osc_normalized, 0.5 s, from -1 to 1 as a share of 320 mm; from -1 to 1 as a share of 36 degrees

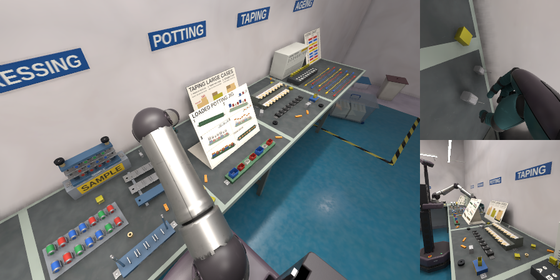R 704 -321 65, 7 -57 -82, 94 32 -14, 14, tips 15 27 124, 15 68 125, 6 43 74, -10 40 66, -21 39 59. Base. Head -45 44. Camera 1 94 758, 51 -51 -70, -71 -70 0

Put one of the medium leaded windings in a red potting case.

[0.004, 0.005, -0.070, 0.000, 0.000, 0.000, 0.71, 0.000, 0.000, 0.000, 0.000, 0.000, 0.000, 0.000, 0.000, 0.000, 0.000, 0.000, 0.000, 0.000, 0.000, 0.000, 0.000, 0.000, 0.000, 0.000, 0.000]
